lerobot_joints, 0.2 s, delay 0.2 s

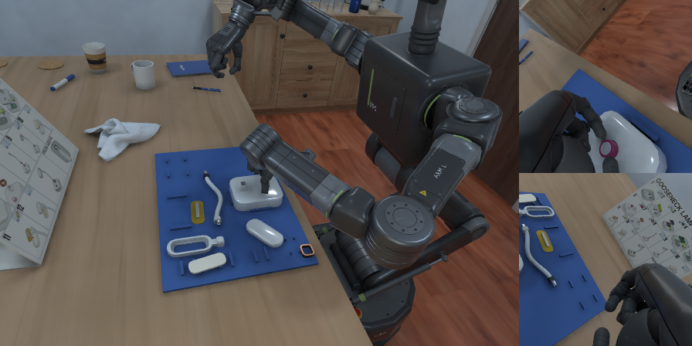R joints 122 56 -90 112 -87 69 -153, 499 -180 249, -1 1 -100, 85 53 0, 10, tips 18 29 106, 18 64 108, 6 44 74, -10 40 66, -22 39 59. L joints 83 36 -78 99 107 -70 -53, 433 49 46, -2 -1 -100, 35 93 -2, 14, tips 18 -26 107, 18 -65 108, 7 -45 63, -11 -43 56, -22 -42 52. Torso joints 179. Base. Camera 679 696 626, -26 -74 -62, -96 27 8
{"right_j1.pos": 122.2, "right_j2.pos": 56.4, "right_j3.pos": -90.4, "right_j4.pos": 111.6, "right_j5.pos": -87.1, "right_j6.pos": 68.7, "right_j7.pos": -153.1, "right_grip.pos": 11, "right_thumb_x.pos": 17.9, "right_thumb_y.pos": 28.6, "right_thumb_z.pos": 106.2, "right_index_x.pos": 17.7, "right_index_y.pos": 64.5, "right_index_z.pos": 108.2, "right_middle_x.pos": 6.5, "right_middle_y.pos": 43.7, "right_middle_z.pos": 74.2, "right_ring_x.pos": -10.1, "right_ring_y.pos": 40.1, "right_ring_z.pos": 66.0, "right_little_x.pos": -21.7, "right_little_y.pos": 39.3, "right_little_z.pos": 59.1, "left_j1.pos": 82.7, "left_j2.pos": 36.1, "left_j3.pos": -77.8, "left_j4.pos": 99.3, "left_j5.pos": 107.2, "left_j6.pos": -70.4, "left_j7.pos": -53.5, "left_grip.pos": 14, "left_thumb_x.pos": 18.1, "left_thumb_y.pos": -26.2, "left_thumb_z.pos": 106.9, "left_index_x.pos": 18.2, "left_index_y.pos": -64.8, "left_index_z.pos": 108.4, "left_middle_x.pos": 6.5, "left_middle_y.pos": -45.0, "left_middle_z.pos": 63.3, "left_ring_x.pos": -10.6, "left_ring_y.pos": -42.5, "left_ring_z.pos": 56.3, "left_little_x.pos": -22.4, "left_little_y.pos": -41.9, "left_little_z.pos": 51.6, "t1.pos": 178.6, "forward.pos": 0.0, "left.pos": 0.0, "turn_left.pos": 0.0}

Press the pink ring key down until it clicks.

{"right_j1.pos": 122.2, "right_j2.pos": 56.4, "right_j3.pos": -90.4, "right_j4.pos": 111.6, "right_j5.pos": -87.1, "right_j6.pos": 68.7, "right_j7.pos": -153.1, "right_grip.pos": 11, "right_thumb_x.pos": 17.9, "right_thumb_y.pos": 28.7, "right_thumb_z.pos": 106.1, "right_index_x.pos": 18.4, "right_index_y.pos": 64.5, "right_index_z.pos": 108.3, "right_middle_x.pos": 6.5, "right_middle_y.pos": 43.9, "right_middle_z.pos": 73.7, "right_ring_x.pos": -10.1, "right_ring_y.pos": 40.2, "right_ring_z.pos": 66.2, "right_little_x.pos": -21.5, "right_little_y.pos": 39.7, "right_little_z.pos": 58.4, "left_j1.pos": 83.0, "left_j2.pos": 37.6, "left_j3.pos": -77.0, "left_j4.pos": 98.7, "left_j5.pos": 107.5, "left_j6.pos": -71.8, "left_j7.pos": -55.5, "left_grip.pos": 15, "left_thumb_x.pos": 17.1, "left_thumb_y.pos": -25.7, "left_thumb_z.pos": 106.9, "left_index_x.pos": 16.8, "left_index_y.pos": -67.2, "left_index_z.pos": 107.4, "left_middle_x.pos": 6.5, "left_middle_y.pos": -43.8, "left_middle_z.pos": 73.7, "left_ring_x.pos": -10.5, "left_ring_y.pos": -40.2, "left_ring_z.pos": 64.4, "left_little_x.pos": -22.1, "left_little_y.pos": -40.6, "left_little_z.pos": 55.4, "t1.pos": 178.6, "forward.pos": 0.0, "left.pos": -0.1, "turn_left.pos": 0.0}
